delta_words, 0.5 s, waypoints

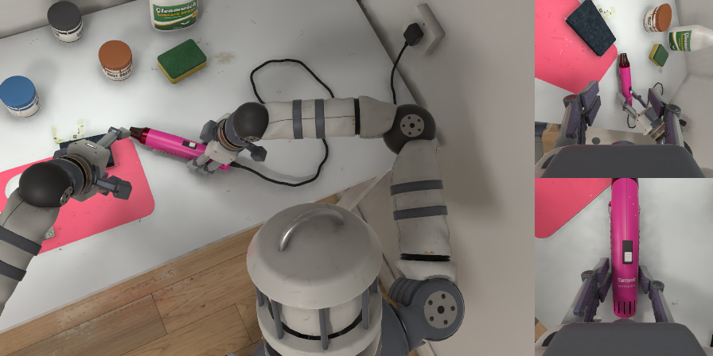R 15 1108 454, -34 94 9, 28 1 96, 47. L -144 957 381, 26 80 54, 31 -60 74, 78. Camera 1131, 13 93 34, 99 -14 0

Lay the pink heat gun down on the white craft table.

R right 1 down 3 near 1 tipaway 0 open 29 L right 0
